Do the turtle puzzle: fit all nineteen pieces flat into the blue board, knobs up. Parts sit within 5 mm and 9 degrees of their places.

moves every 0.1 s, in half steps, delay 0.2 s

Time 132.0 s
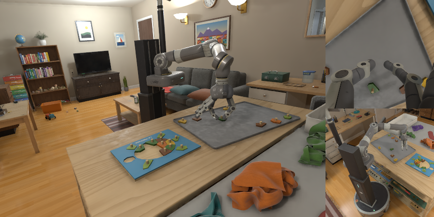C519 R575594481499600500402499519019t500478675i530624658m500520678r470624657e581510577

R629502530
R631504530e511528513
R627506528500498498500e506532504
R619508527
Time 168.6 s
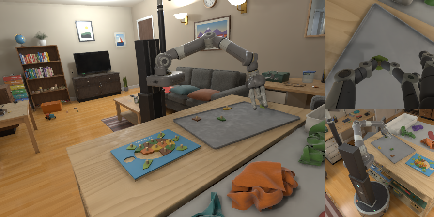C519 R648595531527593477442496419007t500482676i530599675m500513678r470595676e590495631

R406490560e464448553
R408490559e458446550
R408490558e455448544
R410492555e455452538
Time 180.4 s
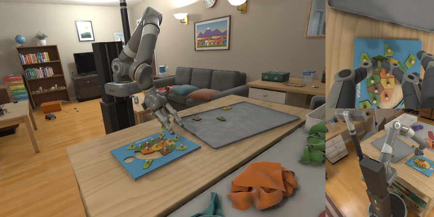C519 R494591463529594518562496421007t500483676i530594676m500513679r470595676e487466528

R441500435500428500500e465540433
R443500434500430500500e467542438
R441500435500430502500
R441504435498428502500
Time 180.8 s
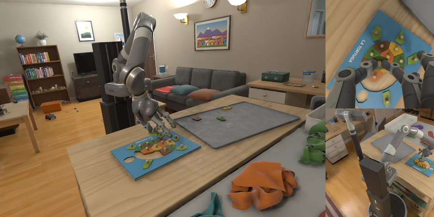C519 R480591449516594531594496466007t500483676i530594676m500513679r470595676e478474511

R441506435498428500500
R443514438500432500500
R447522442500436500500
R458532455500450500500e490540477
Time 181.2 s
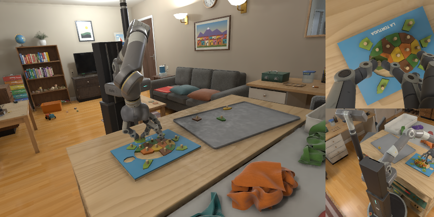C519 R467591434497594534598496521007t500483676i530594676m500513679r470595676e470483499

R472540470498466500500
R485530485498480500500
R496512494
hold
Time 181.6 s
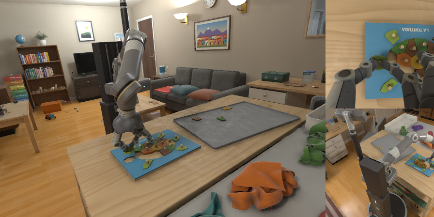C519 R457598424484594531582495557007t500483676i530594676m500513679r470595676e467493493

hold
hold
R502512504496504496500
R502524504493506493500
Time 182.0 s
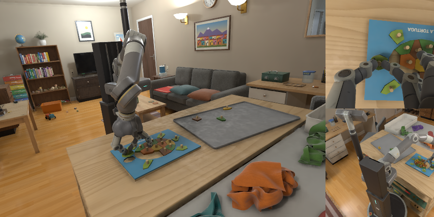C519 R456600423483594530580496559007t500483676i530594676m500513679r470595676e467494492

R500526502
R500520500
R502516502
R500514502
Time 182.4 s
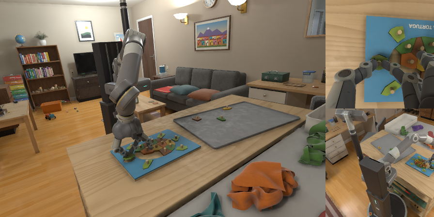C519 R456604424487595528582495557007t500483676i530594676m500513679r470595676e466493492

R498512500
R500510500
hold
hold
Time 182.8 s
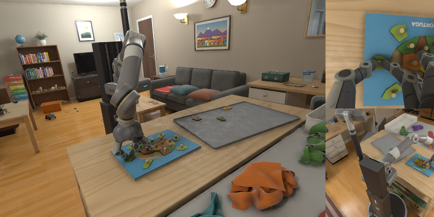C519 R456607424487595528582495557007t500483676i530594676m500513679r470595676e466495492

Rt500504498m500493497
Rt500501499m500497499
Rt500499500m500501500
Rt500498500m500502500
Rt500497500m500504500
hold
Rt500497500i500504498m500503500r500504498
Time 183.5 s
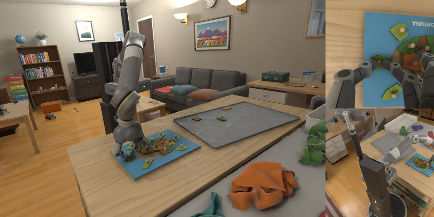C519 R456608424487595528582495557010t500482676i530594676m500515679r470595676e466495492

Rm500502500
R500498500t500495501i500508496m500504500r500508496
R500484500t500495501i500517491m500503500r500516491
R502466502t500497501i500517490r500520488
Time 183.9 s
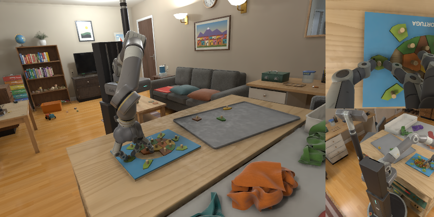C519 R456608424487595528582495557015t500479675i530597675m500518679r470597675e466495492

R515456513500502500500t500501500i500514491m500500499r500518488
R532456530498506498500i500511492r500511491
R559462556498512498500i500509494r500506495e536444549
R578468576496514498500i500507495r500504496e549440562
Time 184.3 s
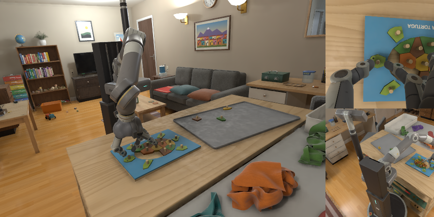C519 R458601425487595528582495557022t500476676i530614665m500521679r470618663e467490494

R593480589496516498500
R598488593496518498500
R598494593496520498500r500504496
R600496594496520498500i500501499e544462575
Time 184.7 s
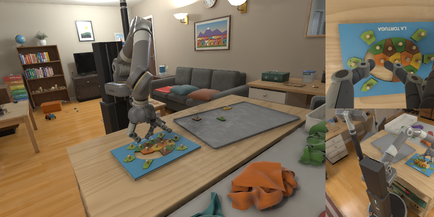C519 R474595440492596525588495548020t500477676i530624658m500520678r470622660e476477507

R600498596496518500500
R600500596496518500500i500502498
R600500594496518498500
R600500592494518498500e532480576
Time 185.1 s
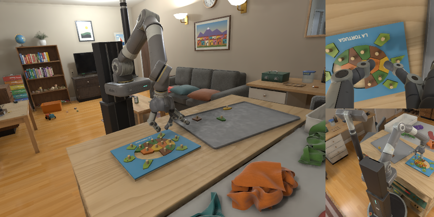C519 R496594461496597522594496534020t500477676i530623659m500520678r470621660e485468524

R600500594494518498500e534486578
R600498596496518498500e530490576
R598498594496518500500
R600500594494518500500
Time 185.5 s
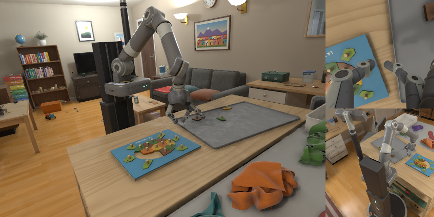C519 R519594482499598518598497521020t500477676i530623659m500520678r470621660e492463541

R600500594494518498500
R600500594494518498500e528510576
R598500593494518500500e530518578
R602500594494518500500e528522574
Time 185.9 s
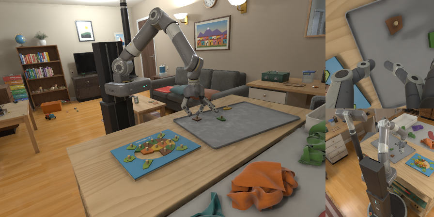C519 R541594503501599513600498506020t500477676i530623659m500520678r470621660e498462557

R600500594494518500500e528528572
R598500594494520500500e528534570
R600500594494518500500e527540566
R602500594496518500500e527548562
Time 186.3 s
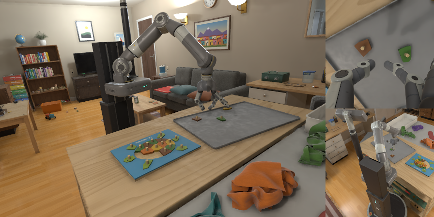C519 R564594524502600508600499492020t500477676i530623659m500520678r470621660e505468574

R600502594496518500500e529554558
R598504593494518500500
R595508589494518500500
R587512581496516500500
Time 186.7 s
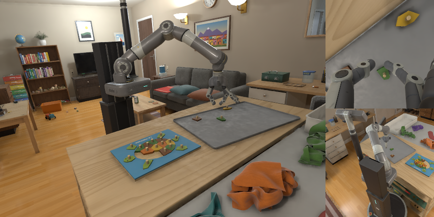C519 R586594545501600504597500477020t500477676i530623659m500520678r470621660e511479588

R565516561498512500500
R541516539498508498500
R519510517
R506502504502500498500
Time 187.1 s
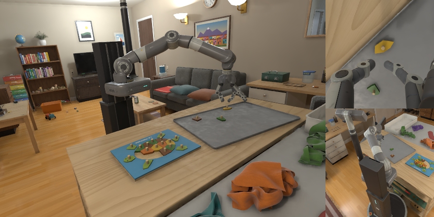C519 R605597563499600500594501465020t500477676i530623659m500520678r470621660e518494594

hold
hold
R498500498
hold
